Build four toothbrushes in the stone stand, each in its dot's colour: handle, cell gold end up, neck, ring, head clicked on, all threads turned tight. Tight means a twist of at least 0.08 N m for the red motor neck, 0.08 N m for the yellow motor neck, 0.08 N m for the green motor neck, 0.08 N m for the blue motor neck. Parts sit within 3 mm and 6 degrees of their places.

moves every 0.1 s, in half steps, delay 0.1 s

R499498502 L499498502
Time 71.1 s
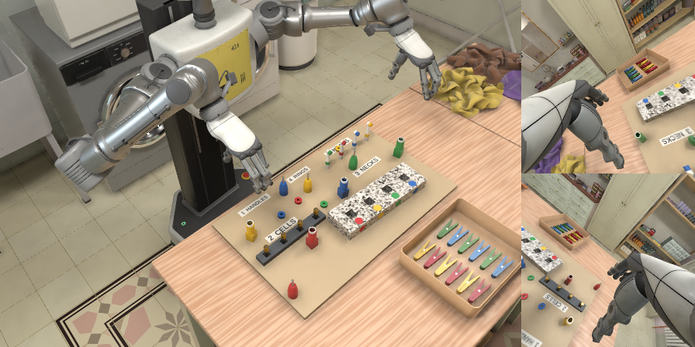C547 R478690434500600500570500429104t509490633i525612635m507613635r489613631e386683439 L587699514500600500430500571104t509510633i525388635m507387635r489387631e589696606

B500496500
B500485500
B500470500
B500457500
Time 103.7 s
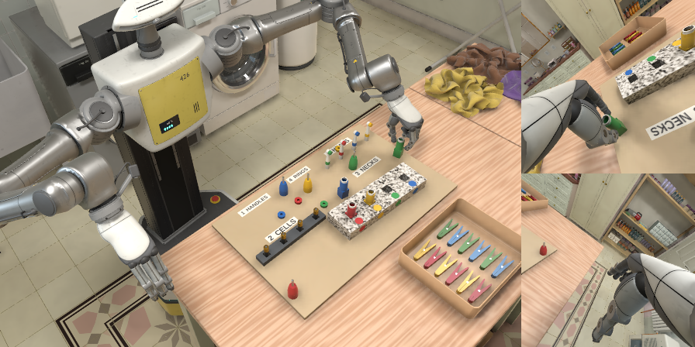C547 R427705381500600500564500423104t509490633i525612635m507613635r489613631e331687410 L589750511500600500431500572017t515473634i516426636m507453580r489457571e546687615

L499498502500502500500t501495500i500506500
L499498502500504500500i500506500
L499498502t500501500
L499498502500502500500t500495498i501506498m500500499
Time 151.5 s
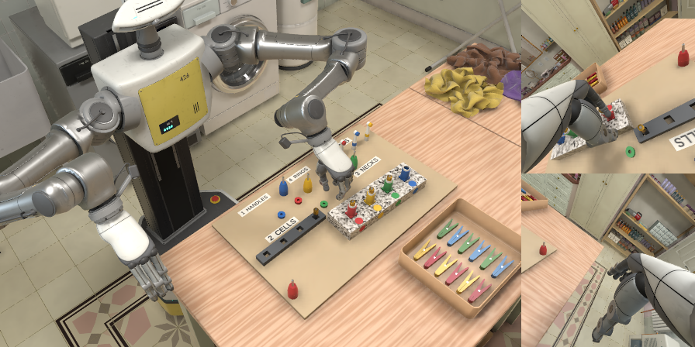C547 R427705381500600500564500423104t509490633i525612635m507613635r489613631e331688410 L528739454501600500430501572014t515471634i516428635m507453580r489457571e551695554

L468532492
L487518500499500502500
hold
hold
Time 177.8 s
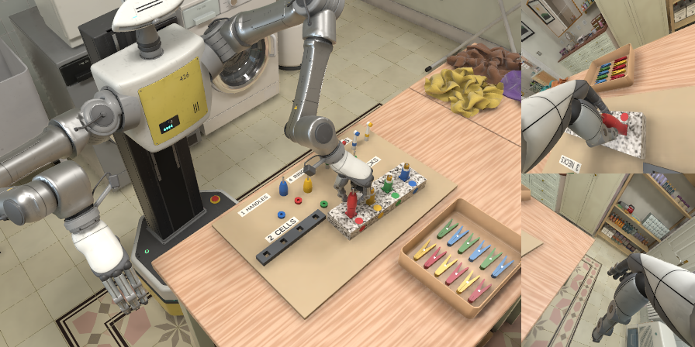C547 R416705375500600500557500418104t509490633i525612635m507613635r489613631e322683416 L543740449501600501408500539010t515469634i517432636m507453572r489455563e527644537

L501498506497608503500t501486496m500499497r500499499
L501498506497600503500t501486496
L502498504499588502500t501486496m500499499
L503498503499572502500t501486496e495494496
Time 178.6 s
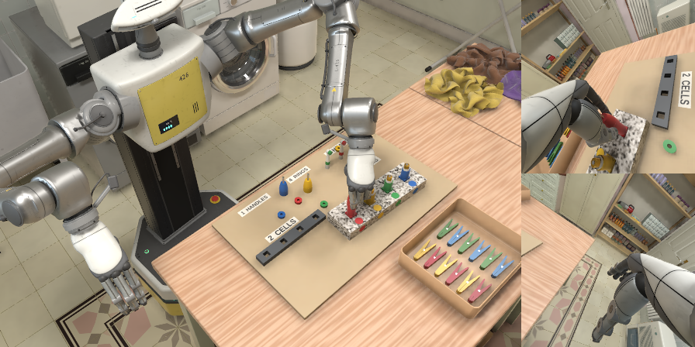C547 R416705374500600500557500418104t509490633i525612635m507613635r489613631e322682417 L543740448501600500508500600011t515469634i517432636m507452568r489454561e541654555

L502498504500586500500t501486496
L497498503502600501500t501486496
L497498503502610501500t501486496e489578406
L499500504502616501500t501486496
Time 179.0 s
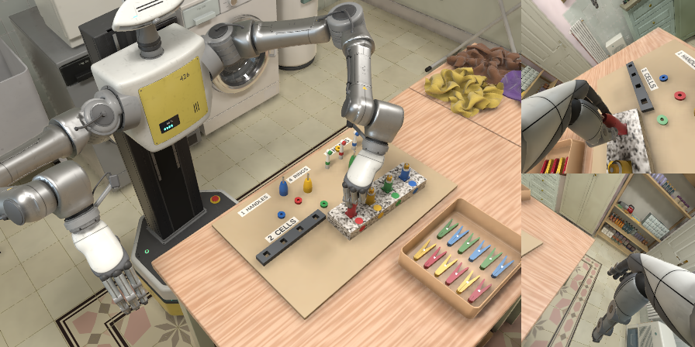C547 R416705375500600500557500418104t509490633i525612635m507613635r489613631e322682417 L543740449501600500563500578011t515469634i517432636m507452568r489454561e548676552

L500498503501616498500t500486496
L499500504501616498500t500486496e428524354
L497500503504612498500t500486496
L497496503504576498500t500486496
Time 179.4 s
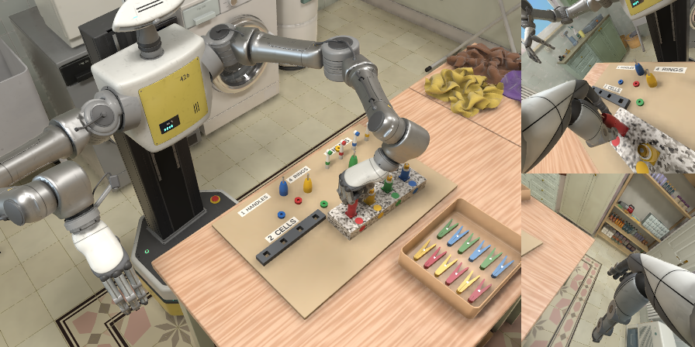C547 R416705375500600500557500418104t509490633i525612635m507613635r489613631e322682417 L544740449499600498600501507011t515469634i517432636m507452568r489454561e540686529

L496498505t500486496
L499498507503506497500t501486496
Lt501486496
Lt501486496
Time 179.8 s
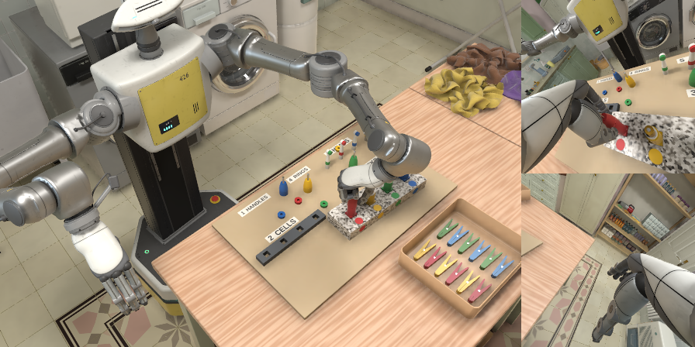C547 R416705375500600500557500418104t509490633i525612635m507613635r489613631e322682417 L543740449499600499597501474011t515469634i517432636m507452568r489454561e532687517

Lt501488497i502512496
L499498504500498497500t500496499i500504499
L501498506500496497500t500501500i500499500
L501498506500494500500
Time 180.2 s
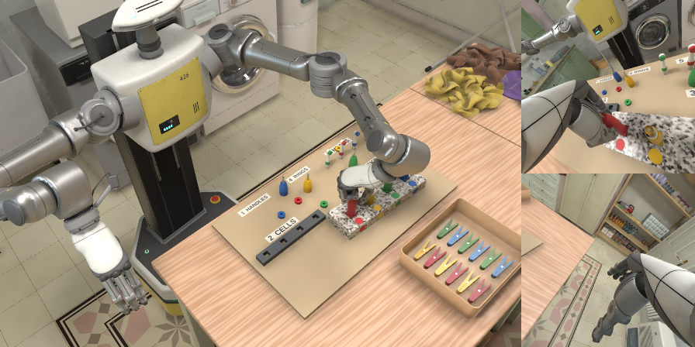C547 R416705374500600500557500418104t509490633i525612635m507613635r489613631e322682417 L543740449500600500597500474012t515470634i517432636m507452568r489454561e532687517

L499498504500488500500t500501500
L499498502500456500500i500499500e526492541
L500498503498418499500t500502500i500498500
L502498507497398500500t499505500i499493500m500500502r500501503e564476614
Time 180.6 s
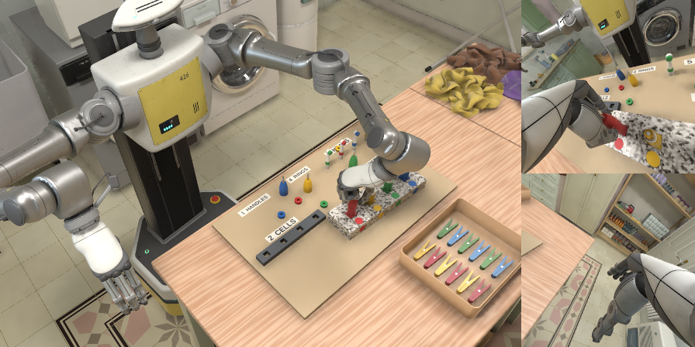C547 R416705374500600500557500418104t509490633i525612635m507613635r489613631e322682417 L543740448501600500599500488014t515471634i517430636m507452568r489454561e535686521

L501498508496392502500m500503505r500501506
L499496504497390503500t500502500i500497500m500502508r500501506e538456608
L499496502499392502500t500499500m499501508r500501506
L499498502497396500500m500500504r500502505e503426572
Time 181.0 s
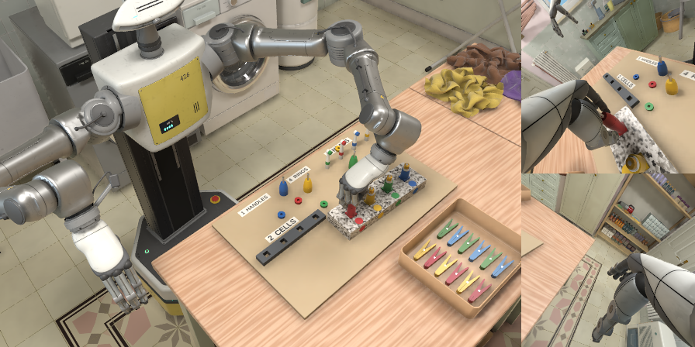C547 R416705375500600500557500418104t509490633i525612635m507613635r489613631e322682417 L544740449501600501581499559020t514476634i516424636m507454573r489455566e546678545

L497498503496400499500m500500502
L499498504496414499500m500500502e468400518
L497496503497432500500
L500498503497442500500m500499502
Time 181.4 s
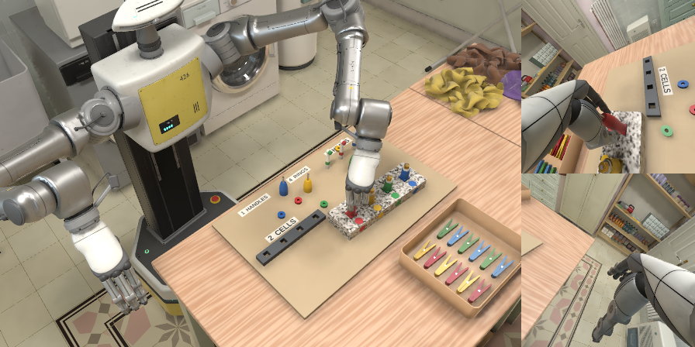C547 R416705375500600500557500418104t509490633i525612635m507613635r489613631e322683417 L544740449500600501524499597019t514474634i517424636m507454578r489457571e543660555

L500498503497446500500e455430473
L498498506500442500500e488482496
L498500506500434500500e524536512
L502500504497426497500
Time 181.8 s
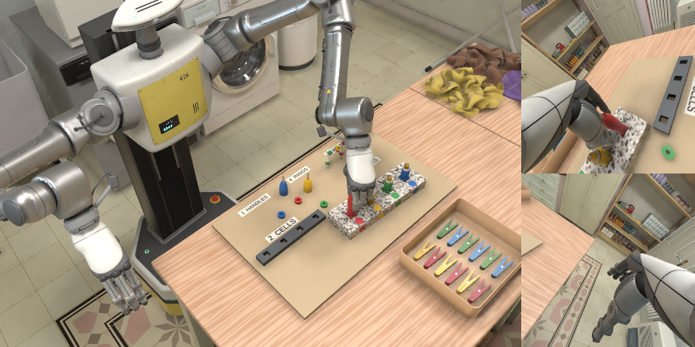C547 R416705374500600500557500418104t509490633i525612635m507613635r489613631e322683416 L543740449500600501483499599019t514474634i517424636m507453580r489457571e536647552

L503498503497414497500
L500496500498402499500
L497496500500394500500e466492421
L497498500500392500500
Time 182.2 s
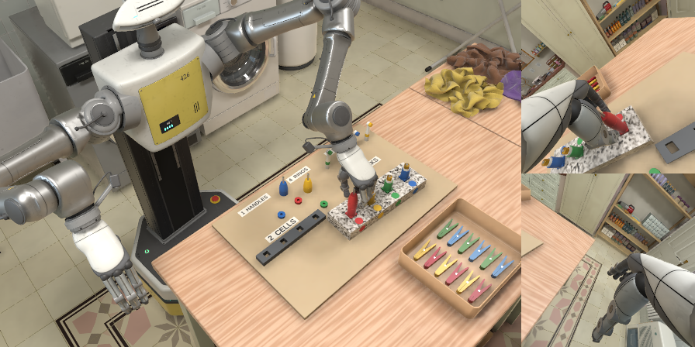C547 R416705375500600500557500418104t509490633i525612635m507613635r489613631e322683416 L544740449500600500430500571019t514474634i517424636m507453580r489457571e538652550

L499498502501392498500e446490399
L499500504501392498500
L499500504503392500500e441510401
L497500503503392500500
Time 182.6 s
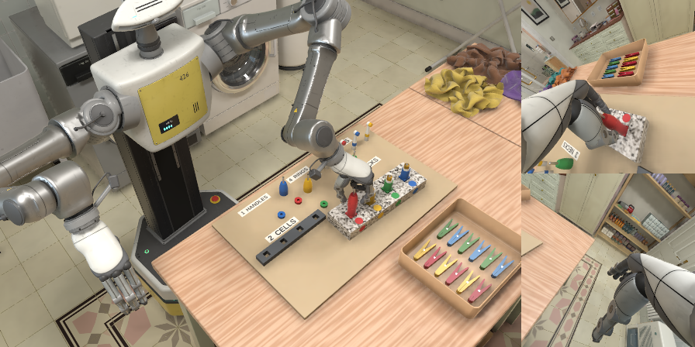C547 R416705374500600500557500418104t509490633i525612635m507613635r489613631e322682416 L544740449500600499400500502019t514474634i517424636m507453580r489457571e529650532

L497498503503392500500e442532409
L496498505502392501500e444540413
L495498503502392501500
L495500503502394501500e451560424
